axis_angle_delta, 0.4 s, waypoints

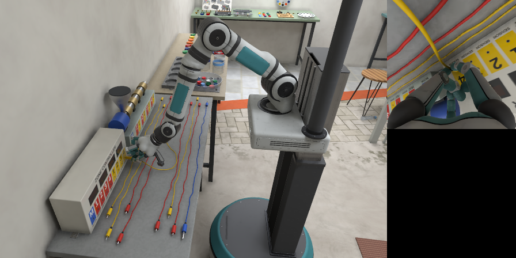R 666 136 46, 71 -1 -71, 71 -1 71, 38, tips 0 28 100, 9 -2 147, 16 21 107, -16 21 108, -8 -2 147. Base. Camera 290 1096 872, 9 -82 -56, -99 -11 0

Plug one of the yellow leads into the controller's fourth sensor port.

position: 0.5 -0.1 0.1; rotation: 0.03 -1.00 0.08 0.1; gripper: 3.8; thumb: 0.0 0.0 0.0; index: -2.1 0.4 -1.4; middle: 0.0 0.0 0.0; ring: 0.0 0.0 0.0; little: 2.1 0.2 -1.3
base: 0.0 0.0 0.0
